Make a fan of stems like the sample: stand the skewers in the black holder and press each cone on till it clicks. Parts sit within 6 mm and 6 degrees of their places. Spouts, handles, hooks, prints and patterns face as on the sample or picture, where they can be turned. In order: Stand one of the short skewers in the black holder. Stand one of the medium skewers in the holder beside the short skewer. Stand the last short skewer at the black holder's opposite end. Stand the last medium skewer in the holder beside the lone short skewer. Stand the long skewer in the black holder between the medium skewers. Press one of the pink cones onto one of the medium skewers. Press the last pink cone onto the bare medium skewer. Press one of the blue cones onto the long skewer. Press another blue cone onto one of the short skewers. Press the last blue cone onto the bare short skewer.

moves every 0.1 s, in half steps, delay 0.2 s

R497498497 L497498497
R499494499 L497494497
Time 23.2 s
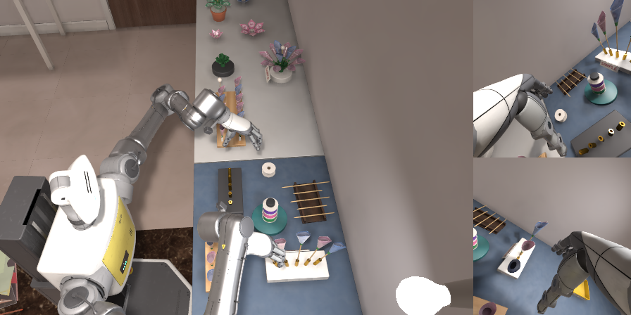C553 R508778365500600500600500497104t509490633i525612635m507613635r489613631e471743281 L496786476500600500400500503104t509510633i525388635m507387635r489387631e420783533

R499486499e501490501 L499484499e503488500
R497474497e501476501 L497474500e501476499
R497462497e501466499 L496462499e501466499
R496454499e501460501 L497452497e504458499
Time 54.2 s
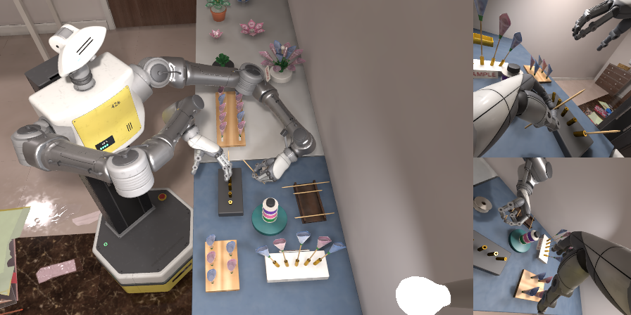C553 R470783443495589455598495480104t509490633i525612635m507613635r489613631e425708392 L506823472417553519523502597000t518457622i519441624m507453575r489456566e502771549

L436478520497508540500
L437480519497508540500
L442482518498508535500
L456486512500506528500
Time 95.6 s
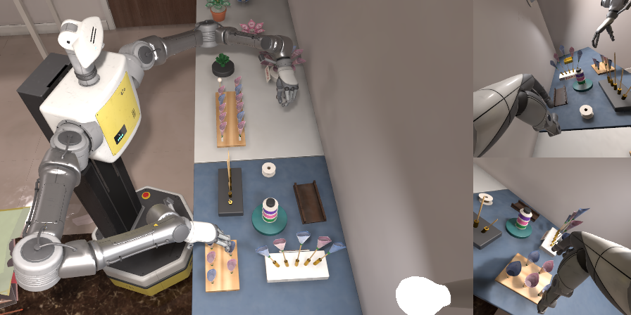C553 R468802386500600500600500507104t509490633i525612635m507613635r489613631e381715334 L537792534487594469460524588005t517464622i518435624m507453580r489456571e459761612

hold
hold
hold
hold
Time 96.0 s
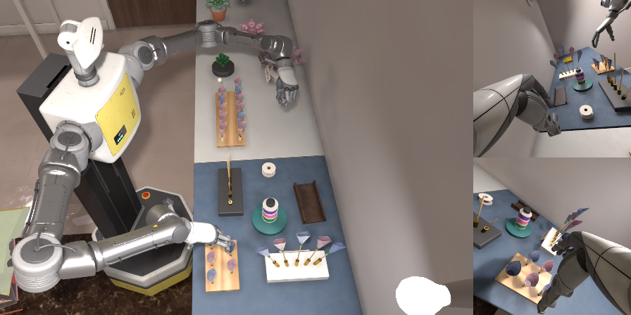C553 R468802386501600500600499507104t509490633i525612635m507613635r489613631e381715334 L537791533487594469460524589005t517464622i518435624m507453580r489456571e459761612

Rr499483501
Rr499454491
Ri501500500r500434460
Rr501450443
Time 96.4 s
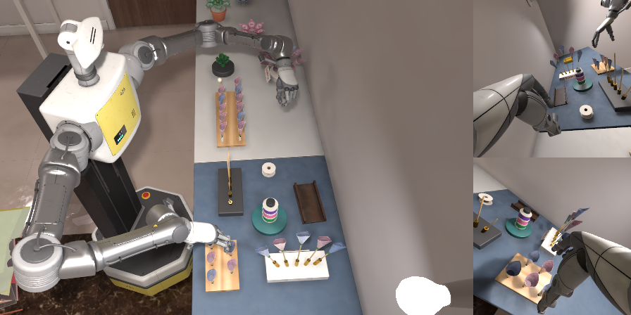C553 R468802386501600500600499507104t509490633i525612635m507613635r488610632e381715334 L537791533487594469460524589005t517464622i518435624m507453580r489456571e459761612

Rr502477452
hold
Rr501500493
Rt500503501i500499501m500499500
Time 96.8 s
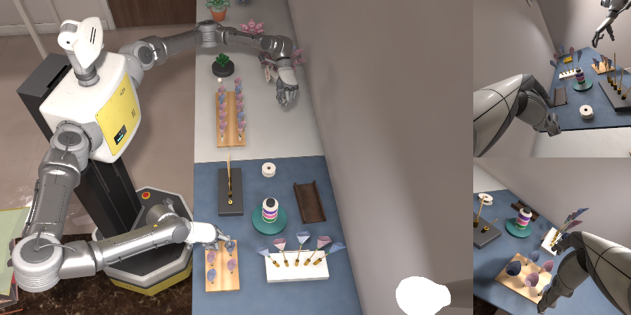C553 R468802386501600500600499507104t509490633i526612635m507613635r489543576e381715334 L537791533487594469460524589005t517464622i518435624m507453580r489456571e459761612

R497504500t501506501i500495501m500495500
R497512500t501509501i500492501m500492500
R499520501t502510500i500491500m500490500
R500524500t502509499m500489500
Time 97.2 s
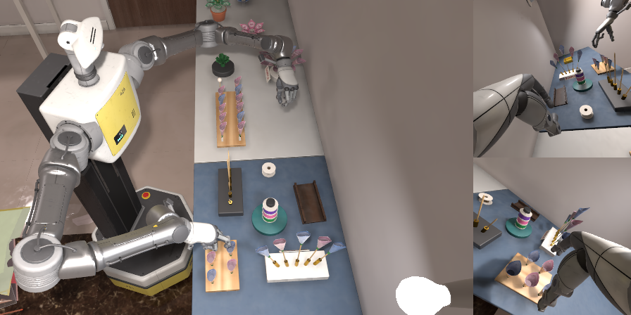C553 R468803386501600500600499507098t509494634i526607636m506610635r490543572e381715334 L537791533487594469460524589005t517464622i518435624m507453580r489456571e459761612

R500530500t501509500m500489500
R499534501t501509500i500497499m500489500
R499532501t502510500i500493499m500489500
R499528501t502510500i500490500m500489500
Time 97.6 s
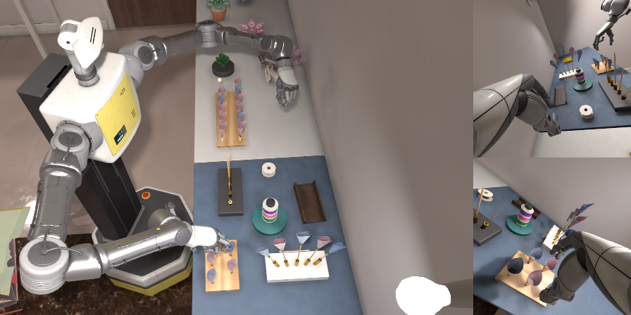C553 R468809386501600500600499507076t511506634i526600636m506596635r490543572e383718334 L537791533487594469460524589005t517464622i518435624m507453580r489456571e459761612

R499522499499500501500t501509500i500490500m500495500
R499516499t500503500i500490500m500495500
Rt500502500i500496500
Rt500502500i500495500
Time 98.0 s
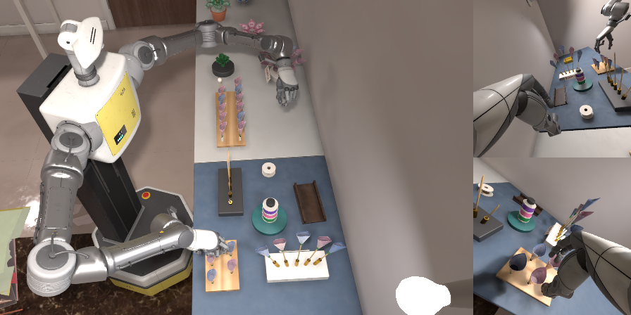C553 R468815386500600500600500507054t513517634i526589636m506585635r490543572e386722334 L537791533487594469460524589005t517464622i518435624m507453580r489456571e459761612

Rt500504500m500498500r500500499
R497500500t500499500i500499500m500499500
Rt500501500i500499500
Rt500499500
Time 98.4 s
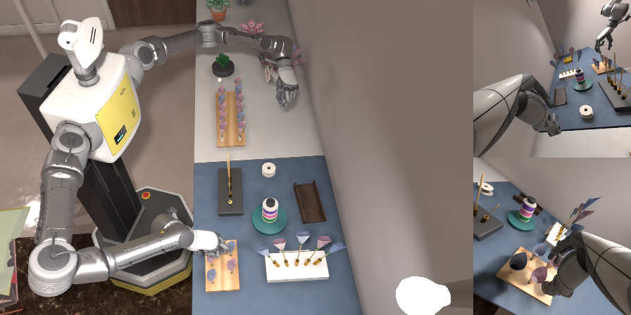C553 R468816386500600500600500507047t514520634i525583636m506582635r490543571e386722334 L537791533487594469460524589005t517464622i518435624m507453580r489456571e459761612

R499498501501500499500
hold
R496500501
hold
hold
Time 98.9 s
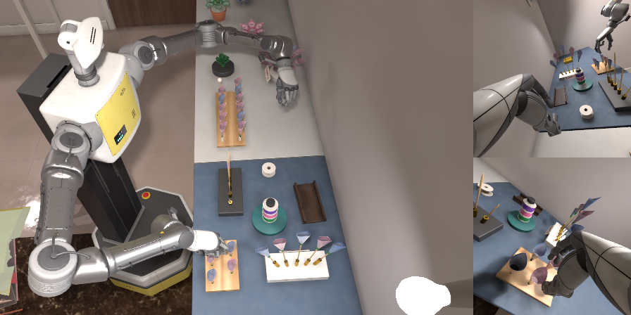C553 R469816386500600500600500507047t513519634i525583636m506582635r490543571e386722334 L537791533487594469460524589005t517464622i518435624m507453580r489456571e459761612

R503516500500498500500
R504534501499498501500
R501546501
R500552500
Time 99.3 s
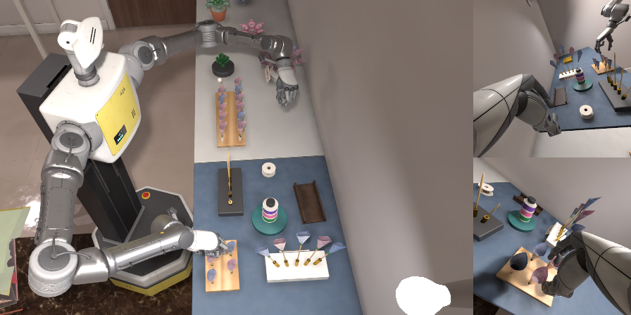C553 R468816386500600500600500507047t513519634i525583636m506582635r490543571e387723334 L537791533487594469460524589005t517464622i518435624m507453580r489456571e459761612

R497554500
R494550500
R496540499
R497528500
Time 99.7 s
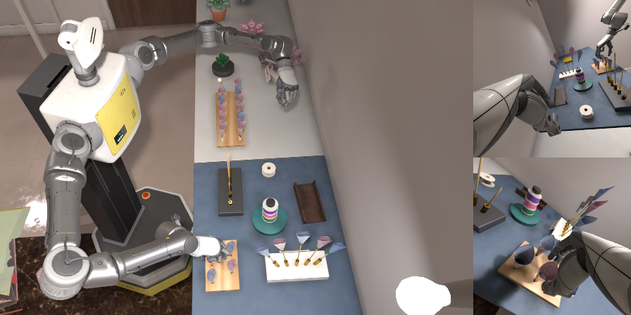C553 R469829386499600500600501508047t513519634i525583636m506582635r490543571e390731334 L537791533487594469460524589005t517464622i518435624m507453580r489456571e459761612

R497514500
hold
hold
Rt500502500i500498500m500498500
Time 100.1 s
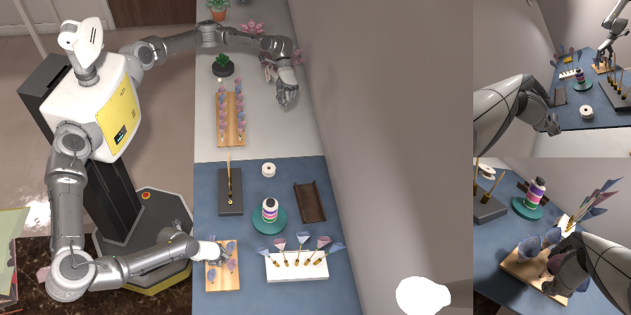C553 R469836386500600500600501508047t513519634i525583636m506582635r490543571e391736334 L537791533487594469460524589005t517464622i518435624m507453580r489456571e459761612

Rt501505500i500494500m500495500
hold
Rt501504500i500494500m500495500
Rt501504500i500494500m500495500
Ri500494500m501495500
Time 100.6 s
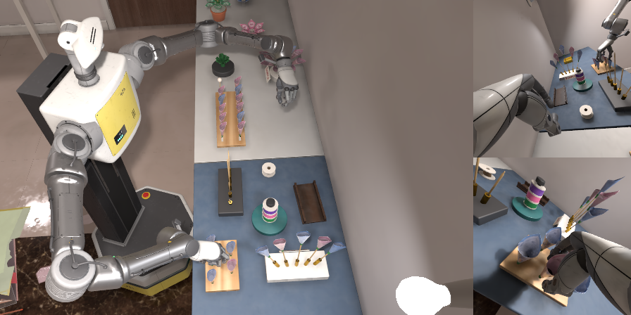C553 R469836386500600500600500508039t514523634i525578636m506578635r490543571e391736334 L537791533487594469460524589005t517464622i518435624m507453580r489456571e459761612

Rt501504500i500494500m501495500
Rt501504500i500494500m500495500
Rt501504500i500494500m500495500
Rt501504500i500494500m500495500
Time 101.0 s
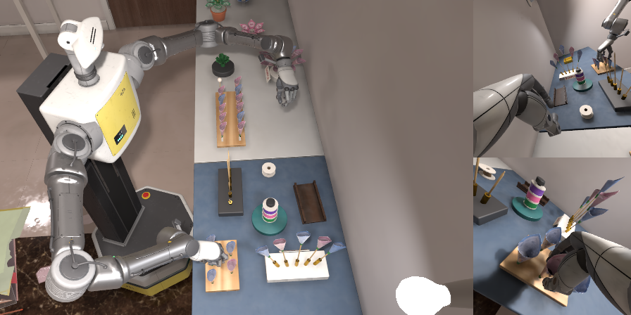C553 R469836386500600500600500508029t515527634i525571636m507572635r490543571e391736334 L537791533487594469460524589005t517464622i518435624m507453580r489456571e459761612

Rt501504500i500494500m500495500
Rt501504500i500494499m500495500
Rt500499500i500499499m500495500
Rm500495500
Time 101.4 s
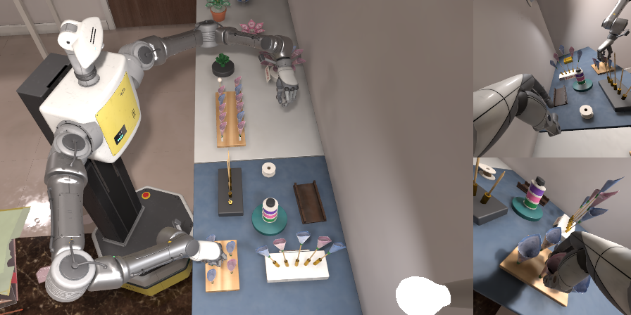C553 R469836386500600500600500508019t515531634i526565636m507566635r490543571e391736334 L537791533487594469460524589005t517464622i518435624m507453580r489456571e459761612

Rt501507499i499496499m500498499
R499500501t502519495i498490498m499495497r499500498
R499496501t502521494i498490497m499494496r500500497
R497480500t502521494i498488496m499492496r500500497e506480500
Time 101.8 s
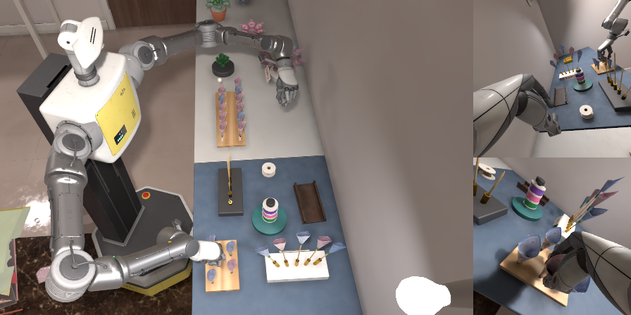C553 R469836386500600500600500508017t515529634i526563635m507562636r490543571e391736334 L537791533487594469460524589005t517464622i518435624m507453580r489456571e459761612

R497460500t502521493i498487495m500491496r500500497e503470500
R497444508499500501500t502521493r500500497
R498434521497500503500t502521493r500500497
R499426542496500504500t502523493i497487495r500500497
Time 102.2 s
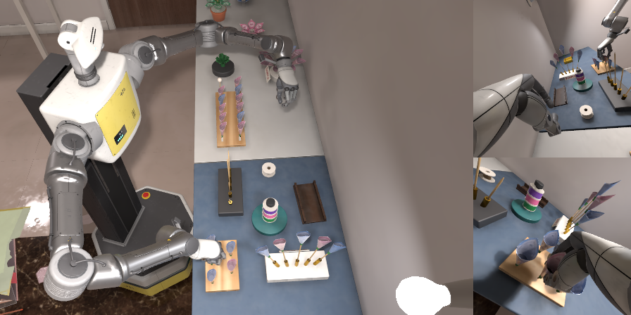C553 R469832386500600500600500508014t516533634i526562636m506562635r489543568e391732334 L537791533487594469460524589005t517464622i518435624m507453580r489456571e459761612

R498420564494500506500t502525491i496485494m499489495r500501497
R496422576494500506500t503528489i496484493m499488493r500501497
R497428583497500506500t503529489i496483493
R497434589497500506500t503529489m499488494r500501498
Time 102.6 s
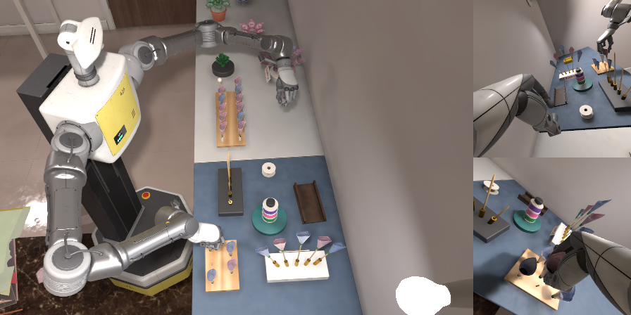C553 R469816395497600496600503507013t516533634i527562636m507562635r489544564e394725335 L537791533487594469460524589005t517464622i518435624m507453580r489456571e459761612

R499440593496500504500t503529489e586478539
R501444596496500504500t503529489r500501499e594478551
R503450598496498504500t503529489r500502499e597482562
R504456599496498504500t503529489e597484571
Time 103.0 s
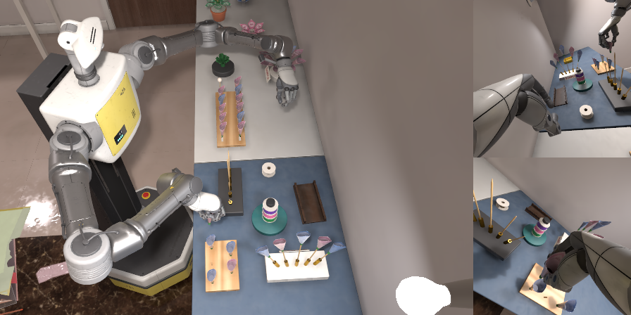C553 R469801414494600494600507507013t516533634i527562636m507562635r489545561e409720342 L537791533487594469460524589005t517464622i518435624m507453580r489456571e459761612

R506458601497500503500t503529489
R506464603497500500500t503529489
R508470606496500499500t503529489
R513478605496500499500t503529489
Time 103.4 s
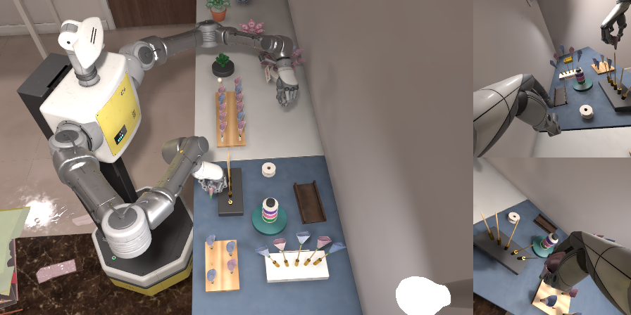C553 R470791436491599490599510507013t516533634i527562636m507562635r489547560e430715357 L537792534487594469460524589005t517464622i518435624m507453580r489456571e459761612

R515484605494500497500t503529489
R518490605494502494500t503529489
R521496605496502493500t503529489
R527504599494502491500t503529489
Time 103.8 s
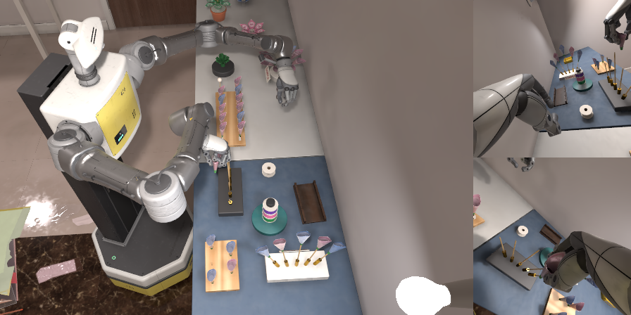C553 R474786459492599486599509507013t516533634i527562636m507562635r489547560e449713380 L537792534487594469460524589005t517464622i518435624m507453580r489456571e459761612

R530512591493502490500t503529489m499489495
R526518567493502490500t503529489i496483493
R518520538493502493500t503529489
R508510514t503529489
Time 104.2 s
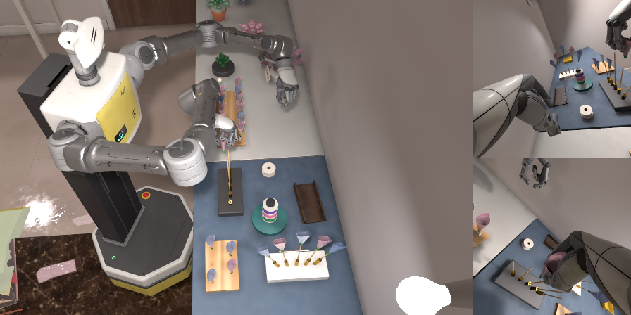C553 R481787482497598481600504504013t516533634i527562636m507562635r489547560e460713406 L537792534487594469460524589005t517464622i518435624m507453580r489456571e459761612

R501502501500500497500t503529489
Rt503529489
Rt503529489
R497498497t503529489i495482492
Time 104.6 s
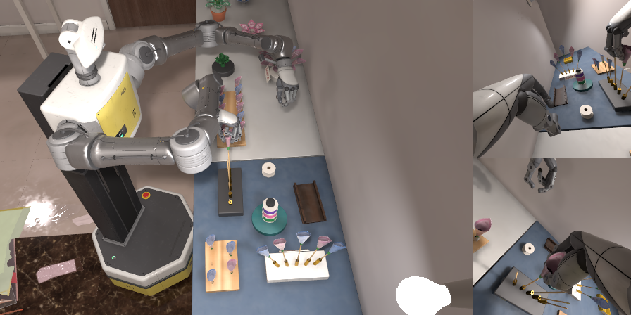C553 R484790487499597477600502503013t516533634i527562636m507562635r489547560e461714414 L537792534487594469460524589005t517464622i518435624m507453580r489456571e459761612

R497500494504498499500t503529489
R496502490507498499500t503529489
R496508490t503529489
R496512493t503529489
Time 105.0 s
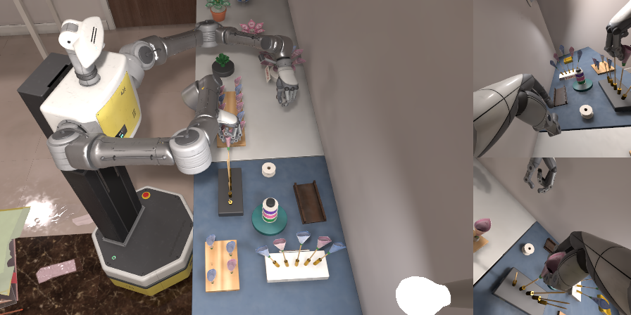C553 R484790487500598479600501504013t516533634i525563636m507562635r489547560e461715413 L537792534487594469460524589005t517464622i518435624m507453580r489456571e459761612

R497514494t503529489
R499514496t503529489
R497518494t503529489
R496522493t503529489
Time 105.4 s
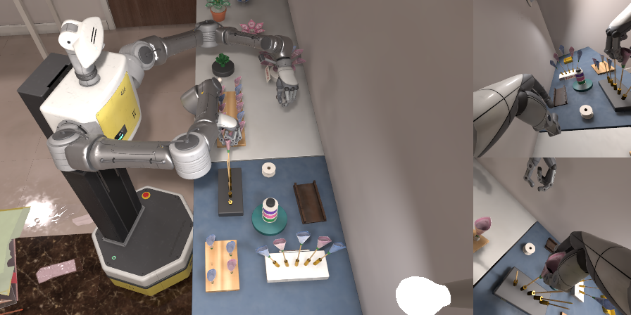C553 R484793485500598481600500504013t516533634i525563636m507562635r489547560e461716411 L537791534487594469460524589005t517464622i518435624m507453580r489456571e459761612

R497522491t503529489
R499522493t503529489
R497518494t502529489
R497512497t502529489
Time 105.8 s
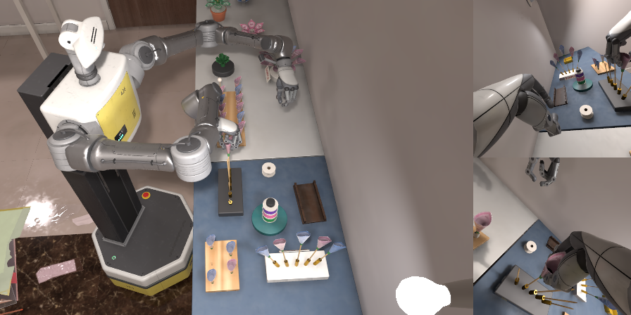C553 R484798484500598481600500504013t516533634i525563636m507562635r489547560e461719410 L537791534487594469460524589005t517464622i518435624m507453580r489456571e459761612

R497506497t502529489
Rt502529489
R497504497t502529489m499490495
Rt502529489
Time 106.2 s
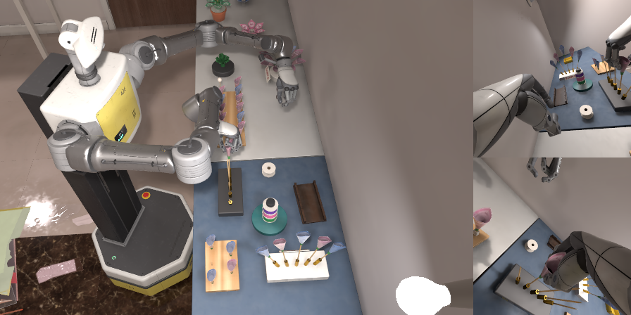C553 R484801484500598481600500504013t516533634i525563636m507562635r489547560e462721410 L537791534487594469460524589005t517464622i518435624m507453580r489456571e459761612

R497506497t502529489
R497508494t502529489m499490496
R497508494t502529489
R497510494t502529489
Rt502529489
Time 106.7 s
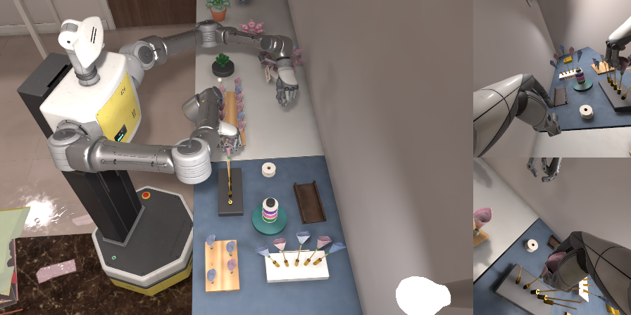C553 R484801484501598481600500504013t516533634i525562636m507562635r489547560e462721410 L537791534487594469460524589005t517464622i518435624m507453580r489456571e459761612

Rt501528490i497480492m500491497
Rt501527490i497480492m500495499
Rt500519494i498483494m500499500
Rt499518494
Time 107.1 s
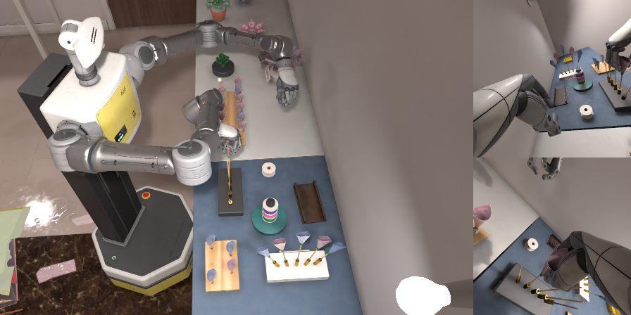C553 R484803483500598481600500504008t516536633i525562635m506557634r489547560e462722410 L537792533487594469460524589005t517464622i518435624m507453580r489456571e459761612

Rt499518494
Rt499518494i496485494
R497498497t499519494
Rt499519494
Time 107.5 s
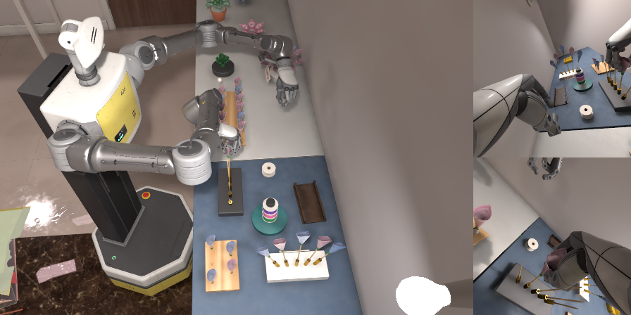C553 R484802483501598481600500504008t516535634i527561636m507558634r489547560e462722410 L537791534487594469460524589005t517464622i518435624m507453580r489456571e459761612

Rt499519493i496484493
Rt499519493
Rt499519493
Rt499510497i498492497m500499499
Rt500500501i500500501m500500501
Rt500499500i500501500m500501500
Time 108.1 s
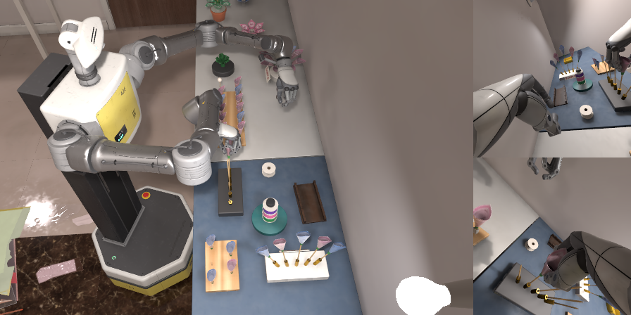C553 R484802483501598481600500504008t516535634i526561636m506558634r489547560e462722410 L537791534487594469460524589005t517464622i518435624m507453580r489456571e459761612

Rm500501500
Rt500500499i500501499m500502499
Rt500499500m500502500
Rt499496500i500505500m500505500
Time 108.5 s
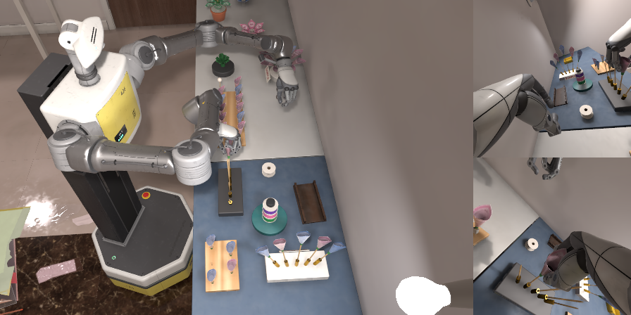C553 R484802483500598481600500504012t516533634i526563636m507559635r489547560e462722410 L537791534487594469460524589005t517464622i518435624m507453580r489456571e459761612

Rt499492500i499510500m500511501r500498505
Rt498491500i499512500m500514501
Rt498490500i499512500m500515501r500499506
Rt498491500i500510500m500512500r500499506
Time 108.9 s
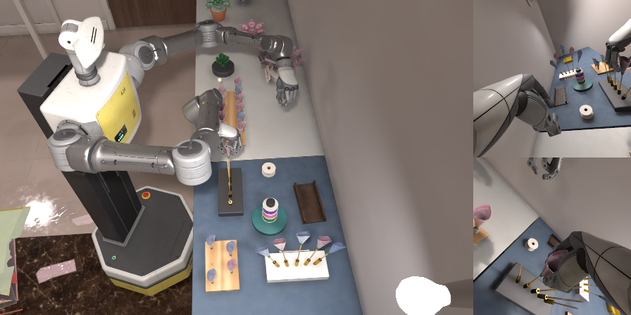C553 R484802483500598481600500504021t515529634i526568636m507564635r489546561e462722410 L537791534487594469460524589005t517464622i518435624m507453580r489456571e459761612

Rt499494500m500508500r500499505
Rt500498500r500498504
Rt500501500r500499502
hold
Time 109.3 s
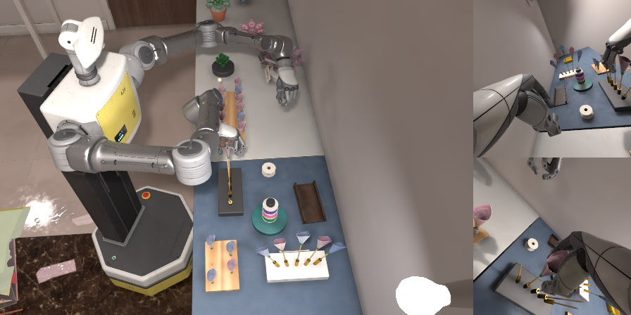C553 R484802483500598481600500504047t513519634i526581636m507581635r489544569e462722410 L537791534487594469460524589005t517464622i518435624m507453580r489456571e459761612

hold
R497486500
R499468504
R500456508
R500452508
